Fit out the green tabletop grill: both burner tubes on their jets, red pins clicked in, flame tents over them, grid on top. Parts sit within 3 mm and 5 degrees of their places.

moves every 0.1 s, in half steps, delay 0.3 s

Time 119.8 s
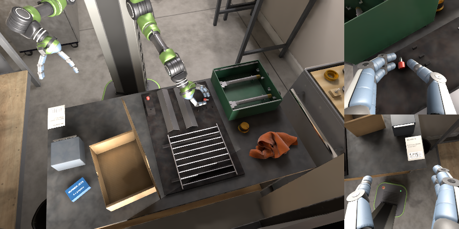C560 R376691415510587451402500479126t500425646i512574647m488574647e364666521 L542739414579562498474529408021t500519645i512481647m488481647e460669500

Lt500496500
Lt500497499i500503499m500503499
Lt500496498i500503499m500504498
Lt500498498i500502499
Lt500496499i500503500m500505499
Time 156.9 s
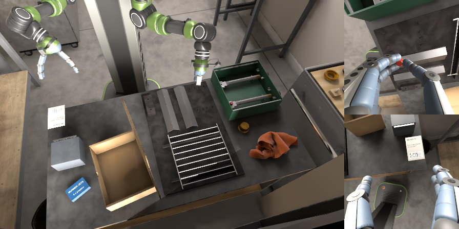C560 R376691415511587451402500479126t500425646i512574647m488574647e364666521 L534709420499600502492502400003t500509645i512490645m488489646e467671486

L613506551498490499500
L588520544
L553538529501494498500
L524550515
L506542507
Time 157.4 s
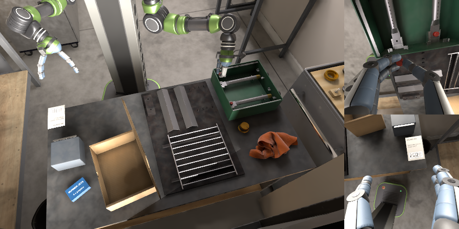C560 R376691415511587451402500479126t500425646i512574647m488574647e364666521 L561708430499600500499500400003t500509645i512490645m488489646e483670479

hold
hold
hold
hold
hold
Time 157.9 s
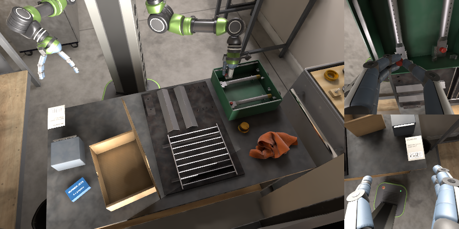C560 R376691415510587451402500479126t500425646i512574647m488574647e364666521 L568716433500600500502500400003t500509645i512490645m488489646e487670478

hold
L497496501
hold
hold
L497498501
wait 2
L490520498
L482540497
L479554498
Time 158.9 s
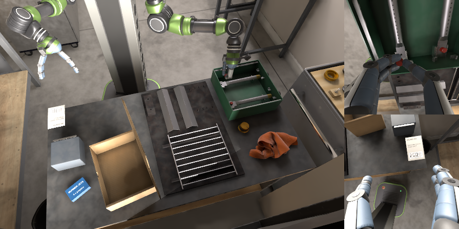C560 R376691415510587451402500479126t500425646i512574647m488574647e364666521 L568716433500600500502500400003t500509645i512490645m488489646e486670479

L486552498
L491540501
L496528500
L499516502498500499500
R499500502 L499512502
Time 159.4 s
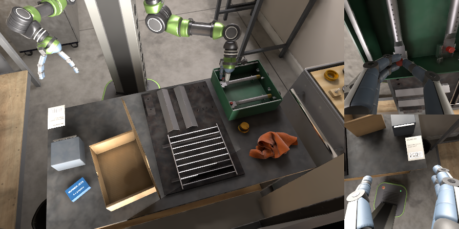C560 R376691415510587451402500479126t500425646i512574647m488574647e364666521 L565723433500600500502500400003t500509645i512490645m488489646e484670479

L499508502
L497508501
hold
hold
hold
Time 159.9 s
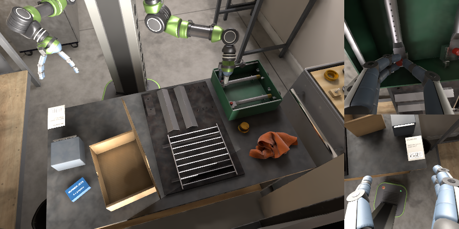C560 R376691415510587451402500479126t500425646i512574647m488574647e364666521 L565728433500600500502500400002t500509645i512490645m488489646e483670479

L500500500
L501500498
hold
L501504498i500507497m500512495
L500508500
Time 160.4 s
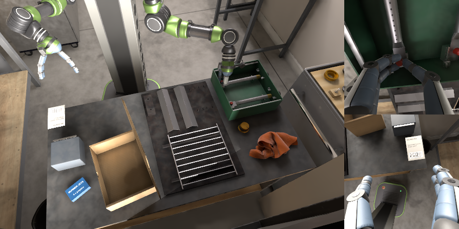C560 R376691415510587451402500479126t500425646i512574647m488574647e364666521 L565728433500600500502500400002t500509645i512491645m488489646e483670479

L500510500
L498512499
L497514501
L497514501
hold
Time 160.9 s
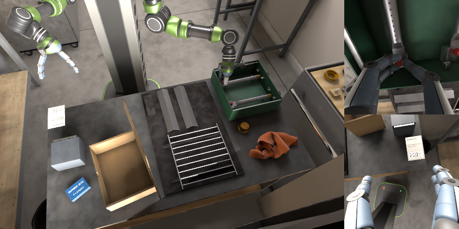C560 R376691415510587451402500479126t500425646i512574647m488574647e364666521 L565728432500600500502500400002t500509645i512491645m488489646e484670479

hold
L499502502t500493497i500505498m500508497
L499498502t500498499i500502499m500503499
L499496502t500501500i500499500m500499500
L500492500t500502500i500498500m500498500
L500484500t500503500i500496500m500497500
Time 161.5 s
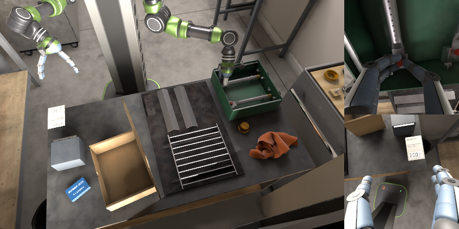C560 R376691415511587451402500479126t500425646i512574647m488574647e364666521 L565729432500600500502500400002t500510645i512491645m488490646e484670479

L499472502t500503500m500497500
L498466504
L497468507503500499500m500498500
L497478516509500499500t500502500i500499501m500499500
L498488525515500500500t500502500i500498501
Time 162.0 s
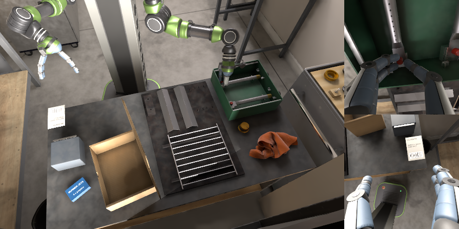C560 R376691415510587451402500479126t500425646i512574647m488574647e364666521 L565727432500600500502500400010t500513645i512487645m488486646e484670479

L499496528517500501500t500502500
L499500523513500501500
L499504513t500501500m500499500
L499510506
L499512502
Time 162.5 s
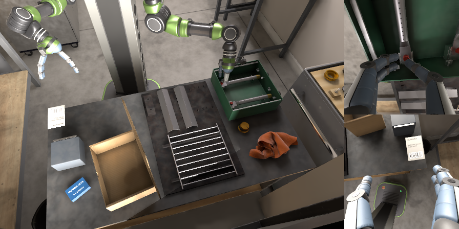C560 R376691415510587451402500479126t500425646i512574647m488574647e364666521 L565723436500600507502507400014t500516645i512485646m488485646e483670479

L497514501
L498514499
L498514499t500501501i500499501
L498518499
L498520499502500501500t500504502
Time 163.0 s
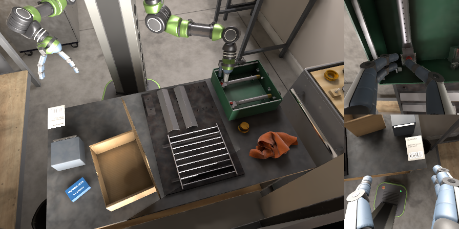C560 R376691415510587451402500479126t500425646i512574647m488574647e364666521 L565725437500600509502509400014t500516645i512485646m488484646e484670479

L498522499t500506503
L498524499t500509504
L497524501t500511505
Lt500513505
Lt500515506
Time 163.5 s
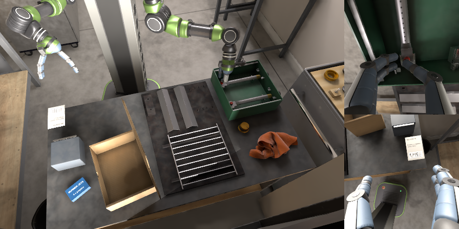C560 R375691415511587451402500479126t500425646i512574647m488574647e364665521 L565726436500600509502509400009t500510642i512484647m488484646e484670479

Lt500516506
Lt500518506
Lt500520507
Lt500521507
L498522499t500521506
L499520497t500518505
L497522497t500519505
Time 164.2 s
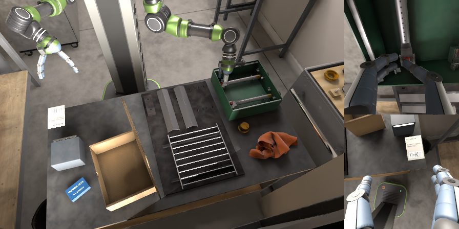C560 R375691416511587451402500479126t500425646i512574647m488574647e364665521 L565726436500600509502509400010t500512643i512484647m488484646e484670479

hold
L497524497t500520505
hold
Lt500521505
hold
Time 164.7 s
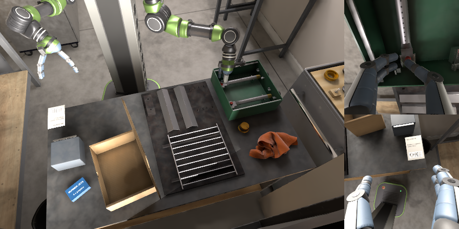C560 R375691416511587451402500479126t500425646i512574647m488574647e364666521 L565727437500600509502509400014t500515645i512484647m488484646e484670479

Lt500522505
L499522497t500524505i500498500m500498501
L498514499t500525505
L497504501t500526505
L497498501t500527504m500497500
L498494499497500501500t500523503
L499494487489500500500t500496499m500497500
L499496476481500498500t500483497
L497508477483500499500t500480497m500500501
L497516486t500487497m500501500
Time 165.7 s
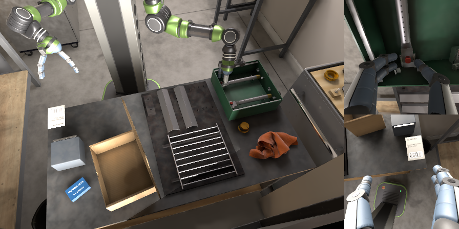C560 R376691415510587451402500479126t500425646i512574647m488574647e364666521 L565727436500600509501509400040t500539649i512482647m488483647e484670479

L498520495
L501518498
L500512500
hold
hold
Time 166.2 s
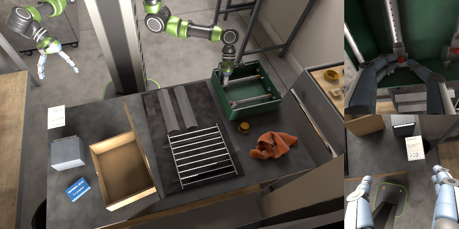C560 R376691415510587451402500479126t500425646i512574647m488574647e364666521 L565728433500600500501500400021t500520646i512482647m488482647e483670479

hold
Lt500496500i500505500m500505500
Lt500495500i500506500
Lt500495500m500505500
Lt500495500i500506500m500505500
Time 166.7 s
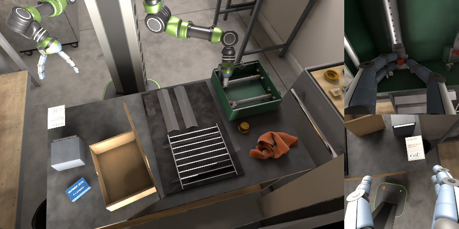C560 R376691415510587451402500479126t500425646i512574647m488574647e364666521 L565730433500600500501500400020t500519645i512482647m488482647e484670479

Lt500495500i500506500m500505500
Lt500495500i500506500m500505500
Lt500499499i500502499m500502499
Lt500496498i500504498m500504498
Lt500493496i500506497m500506497
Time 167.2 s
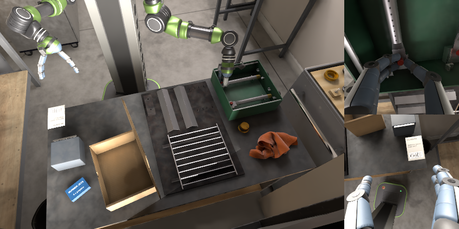C560 R376691415510587451402500479126t500425646i512574647m488574647e364666521 L565730433500600500501500400006t500513646i512490648m488489647e484670479

Lt500491496i500507497
Lm500507497
L499494502
hold
L499492502
hold
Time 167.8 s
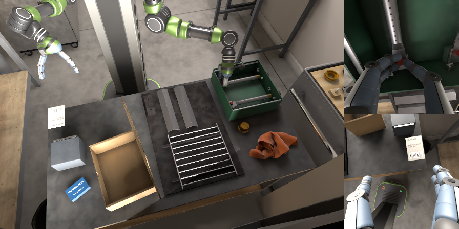C560 R376691415510587451402500479126t500425646i512574647m488574647e364666521 L565730433500600500501500400004t500511645i512491647m488490646e484670479

hold
Lt500494498i500505498m500505498
Lt500498499i500502499m500502499
Lt500501500i500499500m500499500
Lt500502500i500498500m500498500
Lt500503500i500496500m500497500
L497500501t500504500i500495500m500496500
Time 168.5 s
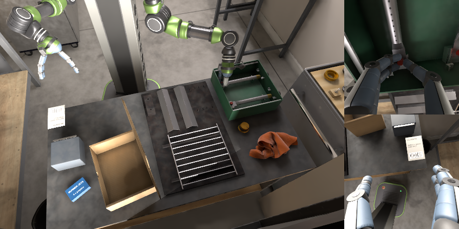C560 R376691415510587451402500479126t500425646i512574647m488574647e364666521 L565730433500600500501500400004t500511645i512491647m488490646e484670479

Lt500512500i500484499m500487499
Li500486500m500487500
Lt500509500i500490500m500490500
Lm500496500
L499498502
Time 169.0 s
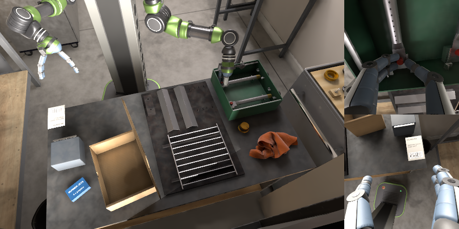C560 R376691415510587451402500479126t500425646i512574647m488574647e364666521 L565729433500600500502500400015t500517645i512485647m488484647e484670479

L499496502
L499488502
L499458502
L497428501
L491412496495506496500
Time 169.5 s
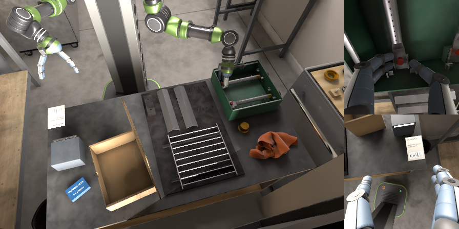C560 R376691415510587451402500479126t500425646i512574647m488574647e364666521 L565729433500600500501500400034t500526645i512475647m488475646e484670479

L482416492491514492500
L471438487487524486500
L463460484484532482500
L456478481480536481500
L455484479478536480500
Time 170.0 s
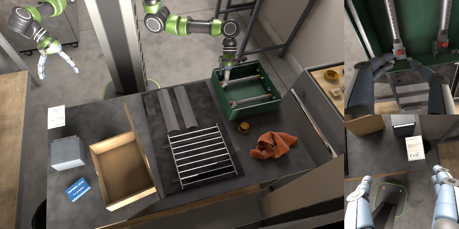C560 R376691415510587451402500479126t500425646i512574647m488574647e364666521 L564716432503600497497497400034t500526645i512475647m488475646e482670480

L453488478476536479500
L453488478477536477500
L451492477476536479500
L451494477478538480500
L449498478477538482500
